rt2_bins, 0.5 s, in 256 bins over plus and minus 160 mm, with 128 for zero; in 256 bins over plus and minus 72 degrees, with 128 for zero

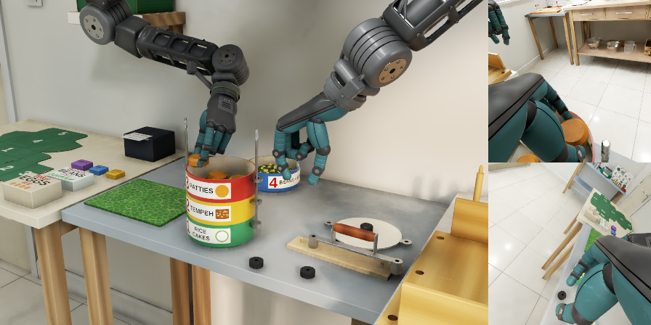R -99 -261 1001, 0 0 -100, 0 100 0, 16, tips 15 25 124, 15 69 126, 6 43 74, -10 41 66. L 32 33 941, -30 27 -91, 70 72 -2, 24, tips 15 -19 124, 15 -73 125, 7 -43 68, -10 -41 61. Base. Camera -814 -603 1294, 80 50 -33, 53 -85 0

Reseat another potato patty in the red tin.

0 128 128 128 128 128 128 212 128 128 128 128 128 128 128 128 128 128 128 128 129 124 90 128 128 128 229 128 128 128 128 128 128 128 128 128 128 128 128 128 128 128
